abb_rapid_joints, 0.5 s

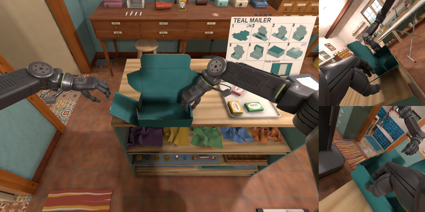R joints 76 37 -87 77 115 -71 -76, 524 -127 881, 1 -3 -100, -31 95 -3, 2, tips 15 31 104, 17 47 106, 4 44 105, -10 40 101, -23 41 92. L joints 78 61 -92 85 147 -53 -82, 531 221 944, 7 -38 -92, -20 90 -39, 29, tips 13 -18 104, 18 -60 105, 3 -60 105, -10 -61 102, -23 -62 92. Torso joints 710. Base. Head 0 50. Camera 130 0 1375, 64 0 -77, 0 -100 0
T_ROB_R: MoveAbsJ [75.7,37.4,-86.9,77.1,114.8,-70.7,-76.5], vmax, fine, tool0;
T_ROB_R: g_MoveTo 2.3;
T_ROB_R: Set_thumb [14.7,30.6,103.9];
T_ROB_R: Set_index [17.4,47.4,105.9];
T_ROB_R: Set_middle [3.6,43.7,104.7];
T_ROB_R: Set_ring [-10.4,39.9,101.3];
T_ROB_R: Set_little [-22.7,40.6,91.9];
T_ROB_L: MoveAbsJ [78.5,61.5,-91.8,84.8,146.8,-53.2,-82.0], vmax, fine, tool0;
T_ROB_L: g_MoveTo 28.6;
T_ROB_L: Set_thumb [12.9,-18.5,103.8];
T_ROB_L: Set_index [17.5,-59.5,105.1];
T_ROB_L: Set_middle [3.4,-59.7,104.9];
T_ROB_L: Set_ring [-10.4,-60.6,102.3];
T_ROB_L: Set_little [-23.0,-61.9,91.9];
Set_torso [709.7];
Set_base [0.0,0.0,0.0];
Set_head [-0.1,50.0];

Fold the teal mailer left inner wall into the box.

T_ROB_R: MoveAbsJ [75.4,37.3,-87.1,76.8,114.7,-70.6,-76.8], vmax, fine, tool0;
T_ROB_R: g_MoveTo 0.0;
T_ROB_R: Set_thumb [14.0,71.6,75.4];
T_ROB_R: Set_index [15.3,17.8,88.3];
T_ROB_R: Set_middle [4.6,31.5,97.2];
T_ROB_R: Set_ring [-9.9,37.7,100.2];
T_ROB_R: Set_little [-22.7,40.6,91.8];
T_ROB_L: MoveAbsJ [57.6,57.0,-75.2,72.5,154.7,-59.7,-99.5], vmax, fine, tool0;
T_ROB_L: g_MoveTo 28.8;
T_ROB_L: Set_thumb [12.9,-18.0,104.0];
T_ROB_L: Set_index [17.5,-59.6,105.1];
T_ROB_L: Set_middle [3.4,-60.3,105.0];
T_ROB_L: Set_ring [-10.5,-61.4,102.2];
T_ROB_L: Set_little [-22.9,-61.8,91.9];
